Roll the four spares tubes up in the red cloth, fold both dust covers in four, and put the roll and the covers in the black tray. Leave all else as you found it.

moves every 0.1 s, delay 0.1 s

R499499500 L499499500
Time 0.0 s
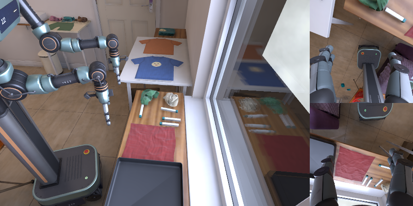C541 R440659408500600500474500596126t500425646i512574647m488574647e363603389 L440662496500600500526500404126t500575645i512426647m488426647e362598480

B503500496
B510499487
B520498474
B531496461
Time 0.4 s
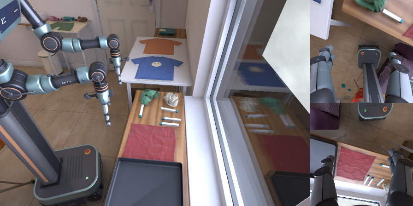C541 R442658405500600500477500597126t500425646i512574647m488574647e366603388 L446661493500600500523500403126t500575645i512426647m488426647e369598480

B540494449
B546493441
B553492433
B556492429
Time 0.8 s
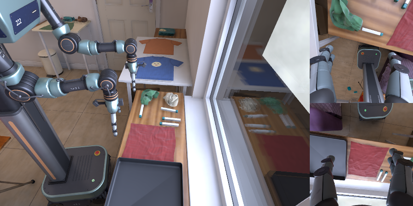C541 R458659387500600500495500600126t500425646i512574647m488574647e379603384 L477662473500600500505500400126t500575645i512426647m488426647e397598474

B558491425
B556490426
B556490426
B553491431
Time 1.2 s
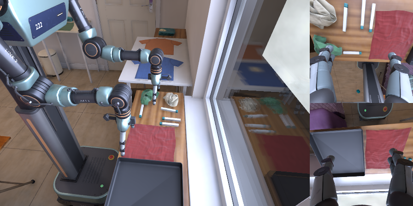C541 R472659361500600500518500598126t500425646i512574647m488574647e393603375 L509662440500600500482500402126t500575645i512426647m488426647e432598459

B547493439
B541494447
B532496458
B523497470
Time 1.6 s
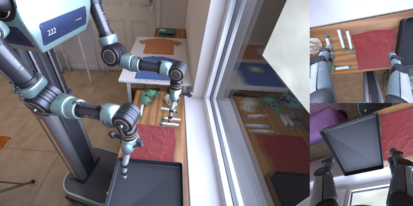C541 R478659339500600500533500594126t500425646i512574647m488574647e402603367 L528662411499600500467500406126t500575645i512426647m488426647e454598443

B513499483
hold
hold
hold
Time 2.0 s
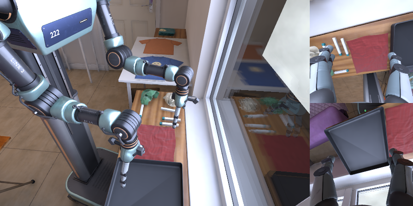C541 R478659336500600500536500593126t500425646i512574647m488574647e404603366 L530662406500600500464500407126t500575645i512426647m488426647e458598440

hold
hold
hold
hold
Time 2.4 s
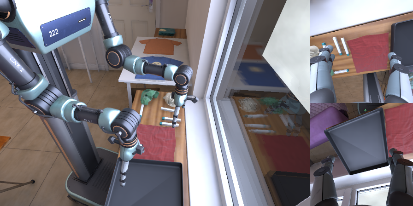C541 R478659336500600500536500593126t500425646i512574647m488574647e404603366 L530662406500600500464500407126t500575645i512426647m488426647e458598440

hold
hold
hold
R499500500 L499500500
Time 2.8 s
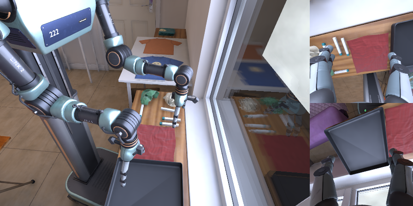C541 R478659336500600500536500593126t500425646i512574647m488574647e404603366 L530662407500600500464500407126t500575645i512426647m488426647e458598440

R500506500e501507499 L500506500e502506500
R500514500e501515499 L500514500e502515500
R499521500e501521499 L499521501e501521500
R499524500e501521499 L499524501e501521500
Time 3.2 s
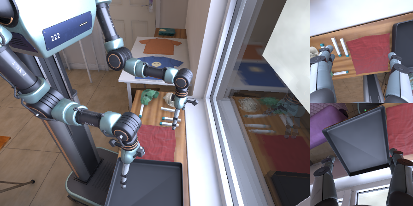C541 R478665336500600500536500593126t500425646i512574647m488574647e404608365 L530668406500600500464500407126t500575645i512426647m488426647e458603440

R499525501e501521499 L499525501e502521500
R499521501e501521499 L499521500e501520500
R499519501e501520499 L499518500e501520500
R499518500e501521500 L499518500e501520500
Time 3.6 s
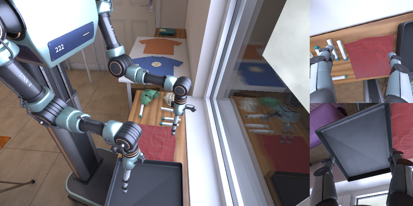C541 R478675336500600500536500593126t500425646i512574647m488574647e404618365 L530678406500600500464500407126t500575645i512426647m488426647e458613440

R499513500e501520500 L499513500e500520499
Re502512500 Le500512499
hold
hold
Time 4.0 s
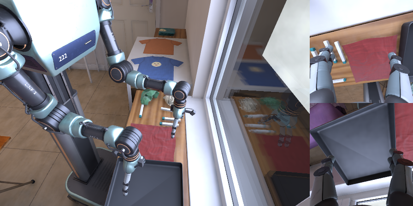C541 R478678336500600500536500593126t500425646i512574647m488574647e404623366 L530682406500600500464500407126t500575645i512426647m488426647e458618440

hold
hold
L498503508500498500500t500496500i500504500m500504500
L497507518500496500500t500488500i500512500m500512500
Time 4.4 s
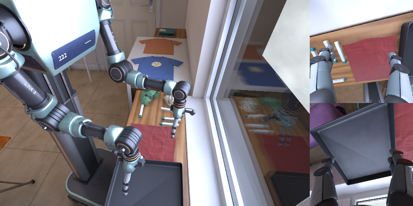C541 R478679336500600500536500593126t500425646i512574647m488574647e404623366 L530682407500600500465500406126t500574646i512427647m488427647e458618441

L494512528500494500500t500488500i500512500m500512500
L493515535500492500500t500490500i500511500m500511500
L492516538500492500500t500493500i500511500m500511500
L493515537500492499500t500494500i500511500m500511500
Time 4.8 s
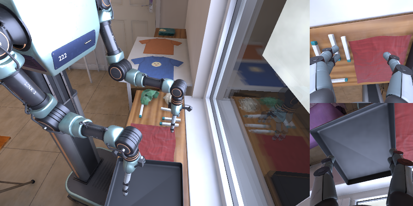C541 R478679336500600500536500593126t500425646i512574647m488574647e404623365 L528688421500600500475500403102t500561646i512442647m488442647e455621451

R499500500 L492516538500491499500t500495500i500510500m500510500
L492515536500491500500t500494500i500504500m500504500
L493512529500493500500t500493500i500503500m500503500
L496508520500496500500t500501500i500503500m500503500
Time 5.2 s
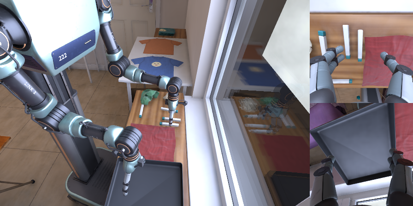C541 R478679336500600500536500593126t500425646i512574647m488574647e404623365 L525695436500600500487500401086t500553646i512450647m488450647e452623464

L498504510500498500500t500490500i500512499m500512499
Lt500497500i500501500m500501500
Lt500491500i500505500m500505500
L499499500t500501499i500495500m500495500
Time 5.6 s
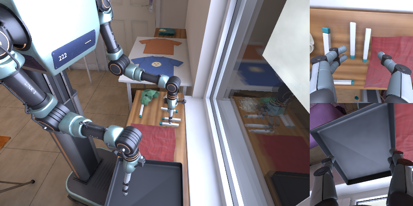C541 R478679336500600500536500593126t500425646i512574647m488574647e404623365 L525696439500600500489500401075t500548646i512456647m488456647e451623466

hold
hold
L498499501
hold
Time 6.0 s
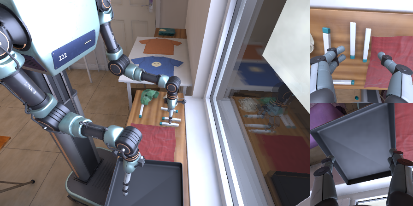C541 R478679336500600500536500593126t500425646i512574647m488574647e404623365 L525696439500600500489500401079t500549645i512453647m488453647e451623466

hold
hold
L500504501t500496500i500502500m500502500
L500511503t500492500i500505500m500505500
L500517504t500496500i500502500m500502500
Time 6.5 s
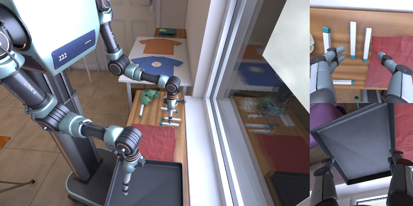C541 R478679336500600500536500593126t500425646i512574647m488574647e404623365 L525698439500600500489500401077t500547645i512453646m488453646e452623466

L501520504500501500500t500493500i500506500m500506500
L500518503t500503500i500499500m500499500
L500514502t500503500i500499500m500499500
L499511500
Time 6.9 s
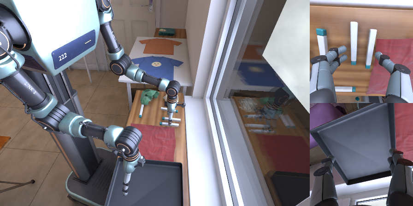C541 R478679336500600500536500593126t500425646i512574647m488574647e404623365 L526707441500600500488500401071t500544645i512456647m488456647e454623465

L499509500
L499506500
L499502500
hold
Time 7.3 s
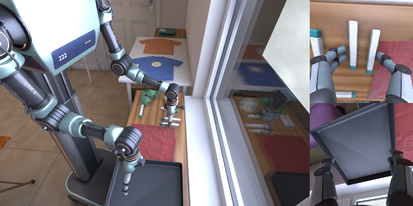C541 R478679336500600500536500593126t500425646i512574647m488574647e404623365 L526710441500600500488500401073t500546645i512455646m488455646e455622465

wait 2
Lt500495500i500505500m500505500
hold
Lt500495500i500505500m500505500
Lt500495500i500505500m500505500
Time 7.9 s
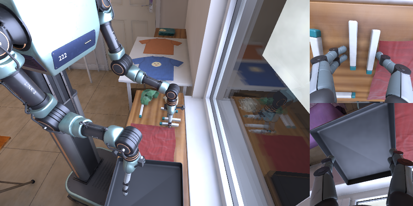C541 R478679336500600500536500593126t500425646i512574647m488574647e404623365 L525710441500600500488500401066t500542645i512459646m488459646e455622465

Lt500495500i500505500m500505500
Lt500495500i500505500m500505500
Lt500495500i500505500m500505500
Lt500495500i500505500m500505500
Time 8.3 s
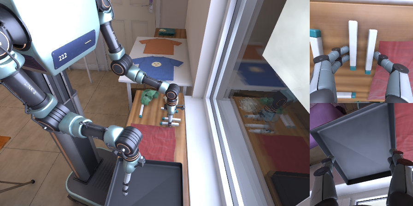C541 R478679336500600500536500593126t500425646i512574647m488574647e404623365 L525710441500600500488500401055t500537645i512464647m488464647e455622465

Lt500495500i500505500m500505500
Lt500495500i500505500m500505500
Lt500495500i500505500m500505500
Lt500495500i500505500m500505500
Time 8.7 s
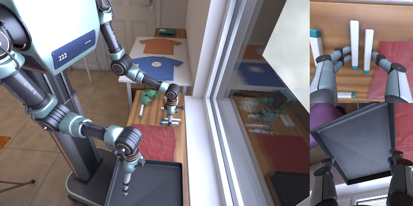C541 R478679336500600500536500593126t500425646i512574647m488574647e404623365 L525710441500600500488500401043t500530645i512470647m488470647e455622465

Lt500495500i500505500m500505500
Lt500495500i500505500m500505500
Lt500495500i500505500m500505500
Lt500495500i500505500m500505500
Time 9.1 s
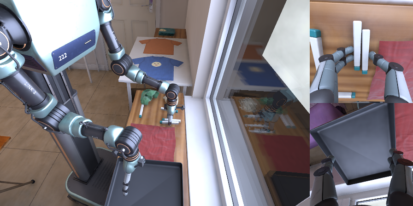C541 R478679336500600500536500593126t500425646i512574647m488574647e404623365 L525710441500600500488500401033t500525645i512475647m488475647e455622465

Lt500495500i500505500m500505500
Lt500499500i500501500m500501500
Lt500496499i500503499m500503499
Lt500492497i500506498m500505498
Lt500491497i500507498m500507498
Lt500490497i500508498m500507498
hold
Lm500507498
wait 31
L499495500
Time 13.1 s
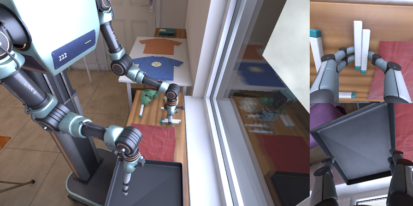C541 R478679336500600500536500593126t500425646i512574647m488574647e404623365 L525710441500600500488500401028t500522645i512477647m488478647e455622465

L499490499
L499485499500501500500
L498483498500503500500
L497487498500504500500
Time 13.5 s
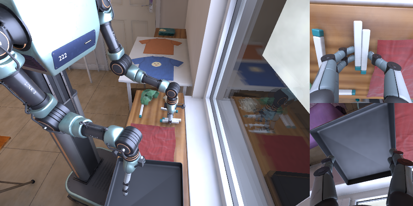C541 R478679336500600500536500593126t500425646i512574647m488574647e404623365 L526705441500600500487500401028t500522645i512477647m488478647e453623466

L497491496500505500500
L496492494500508500500
L495493493500510500500
L494494492500512500500
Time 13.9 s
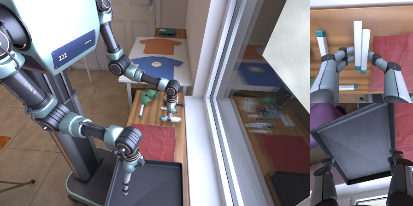C541 R478679336500600500536500593126t500425646i512574647m488574647e404623365 L524702439500600500477500403028t500522645i512477647m488478647e451623465

L493495490500514500500
L492495488500516500500
L492495487500517500500
L491496487500517500500
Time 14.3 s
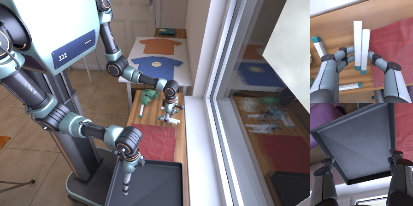C541 R478679336500600500536500593126t500425646i512574647m488574647e404623365 L521700434500600500456500410028t500522645i512477647m488478647e448624461

L491496486500518499500
L491496486500518500500
L491497485500518500500
L491498486500517500500
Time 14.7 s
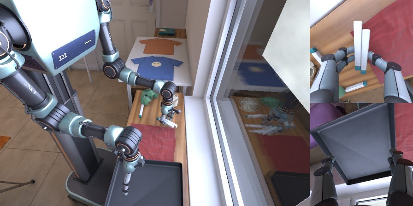C541 R478679336500600500536500593126t500425646i512574647m488574647e404623365 L517698427500600500431500427028t500522645i512477647m488478647e445624457

L491498486500517500500
L491499486500517500500
L492499486500516500500
L491500484500517500500
